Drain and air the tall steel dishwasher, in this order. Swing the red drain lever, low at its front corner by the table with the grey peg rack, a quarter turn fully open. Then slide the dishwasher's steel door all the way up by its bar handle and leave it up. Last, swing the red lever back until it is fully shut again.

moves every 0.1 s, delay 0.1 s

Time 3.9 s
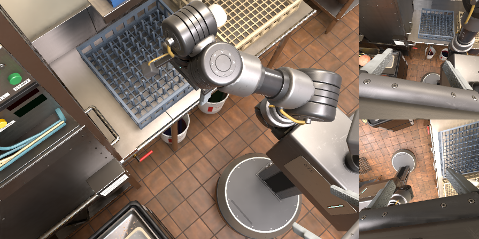C571 R507670330500600500436500577110e571648313 L569662259446566551578517561110e643659191

hold
R498501503502498498500
R496504506504496496493
R492508511507492493500
R488511515510489491496
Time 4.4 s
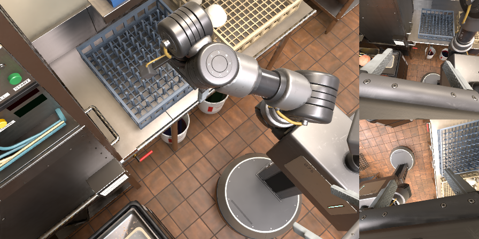C571 R506671332504600505432499574103e568649312 L569662259446566551578517561110e643659191

R485513518512488489500
R484514519512487489495
R484515520512487489500
R483516521513486489495
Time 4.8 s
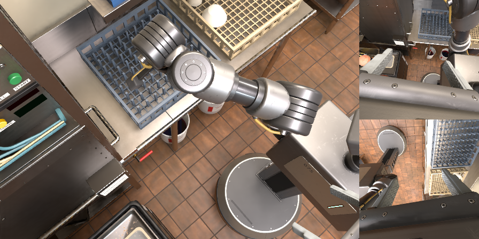C571 R500677340517596522421500561094e558653307 L569662259446566551578517561110e643659191

R482518521513485490500
R480520520512485491495
R478523520512484491500
R477526521512484492495
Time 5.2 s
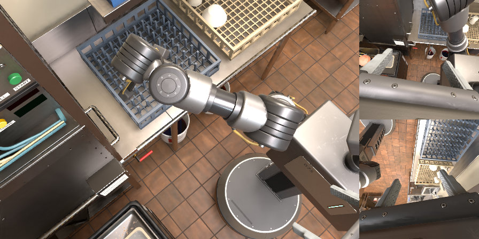C571 R492684348523588542410502544084e549658300 L569662259446566551578517561110e643659191

R476530520511483493500
R475533519511483494494
R475536518510482494500
R474540518509481495494
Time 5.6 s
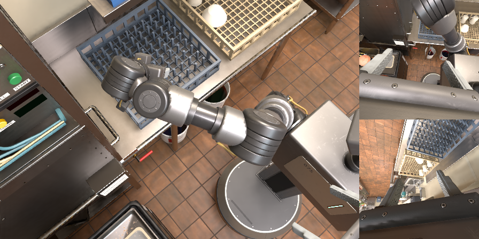C571 R481699356518578560402508520068e543664294 L569662259446566551578517561110e643659191

R474545516508480496500
R474549514508480497494
R475553511507480497500
R476555508506480497494e488519484
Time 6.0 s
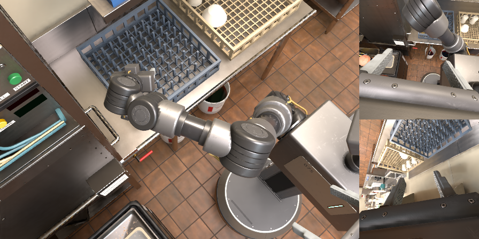C571 R472715361507571570401512498061e538670289 L569662259446566551578517561110e643659191

R477558505505480497500
R478559503504480497494
R480560501504480496500
R483561499504481496494
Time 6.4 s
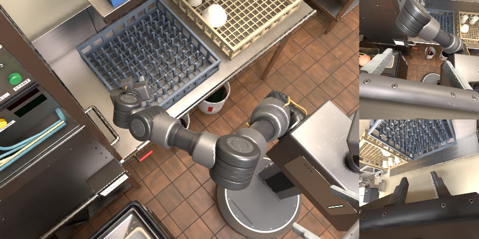C571 R463738363491567574405518473049e532679284 L569662259446566551578517561110e643659191

R486561496503482495500
R488562493503483494497e483528490
R491561492502483493500
R494561490502484493500
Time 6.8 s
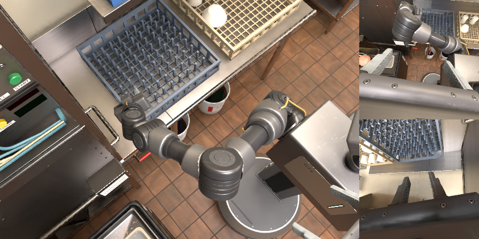C571 R458762361479565573416527453040e525690279 L569662259446566551578517561110e643659191

R497561489502484492500
R500561487502484490500
R503561485502485489500e489536489
R507560484502485488500
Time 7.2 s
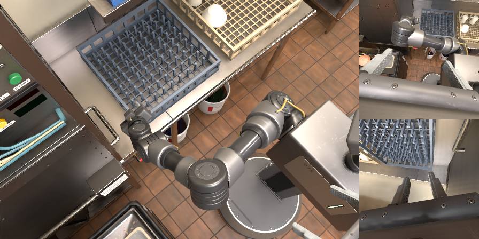C571 R458786356473566570432538437040e520705274 L569662259446566551578517561110e643659191

R510560483502485487500
R512560483501485486500
R514559481501486486500e498538490
R516557480501487485500e500536491
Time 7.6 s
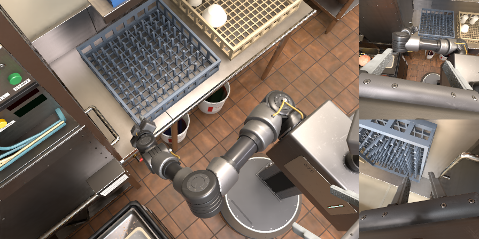C571 R462809349472569566453550427040e518720270 L569662259446566551578517561110e643659191

R517558478502487485500e502537491
R517557478502487485500
R518556478503487485500
R517555478503487485500
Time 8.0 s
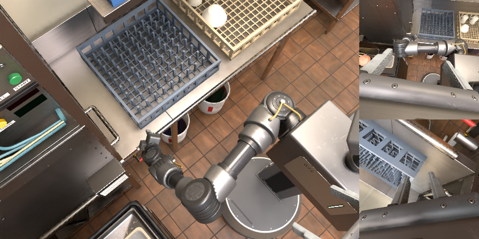C571 R469831341475573564478560423040e520736266 L569662259446566551578517561110e643659191

R516557477503487486500
R513558478503488487500
R511559481503488488500e507545501
R507559484503488490500e506546505
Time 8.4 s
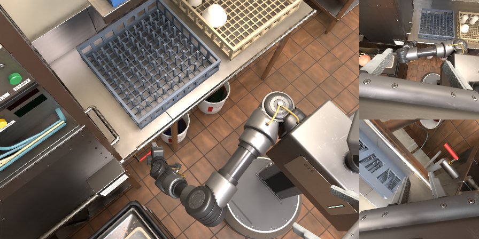C571 R474854333478574564502565424040e523753265 L569662259446566551578517561110e643659191

R503561488504487492500e507551509
R498560492506486494500e514560511
R495558496507484496500e521564513
R492554500507482497500
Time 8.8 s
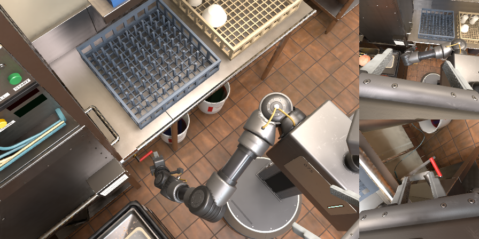C571 R474877329473571565522570432040e528775269 L569662259446566551578517561110e643659191

R490547503507481498500
R489539505507482499500
R490531505506485500500
R492523505505488500500
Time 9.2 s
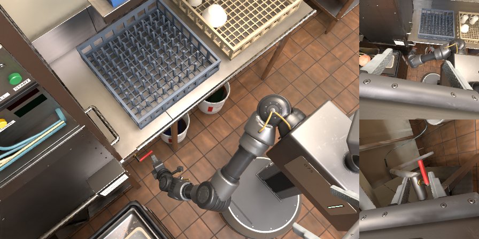C571 R471894330460566564538575446040e534794277 L569662259446566551578517561110e643659191

R494514503503492501500
hold
hold
R500499500500500500500
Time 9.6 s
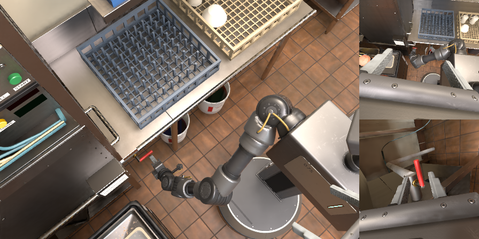C571 R469897331456564563541577451040e536799281 L569662259446566551578517561110e643659191

R500500500
hold
hold
R497506507501498503500
R494512513501495506500
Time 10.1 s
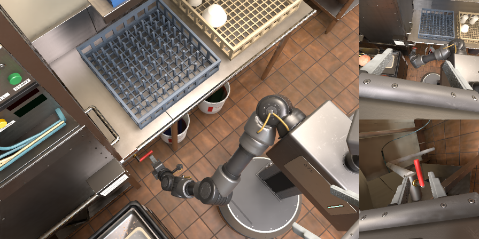C571 R469897331456564563541577451040e536800281 L569662259446566551578517561110e643659191

R490519521502492510500
R484520524502490512500
R482521525501489510500
R480518521499490508500
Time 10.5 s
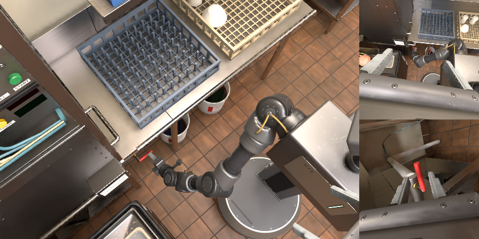C571 R465904339442556559536583457040e540812295 L569662259446566551578517561110e643659191

R483514515498491506500
R486511511499493505500
R492506505
hold
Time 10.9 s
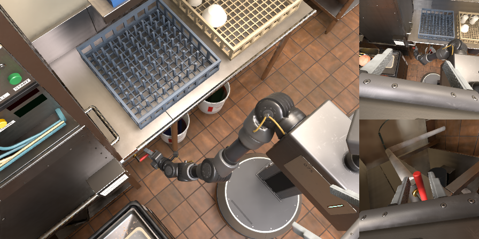C571 R458910344432552552534585460040e540819308 L569662259446566551578517561110e643659191

R499500499499499501500
R500500500500499500460
hold
R500500500500500500500
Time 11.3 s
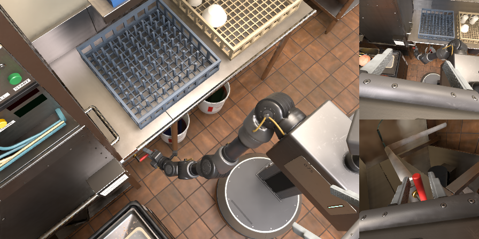C571 R458910345431551551534585460033e540819308 L569662259446566551578517561110e643659191

hold
hold
hold
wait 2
R499497500503497500500
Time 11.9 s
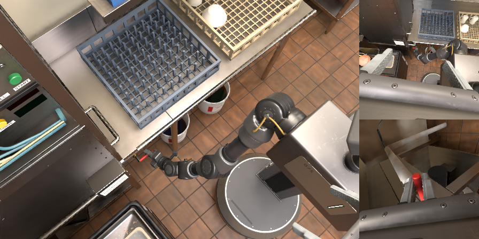C571 R458910345431551551533585460015e540819308 L569662259446566551578517561110e643659191

R499495500506493499500
R498492499510489499500
R498490499513486498500
R497489498514485498500
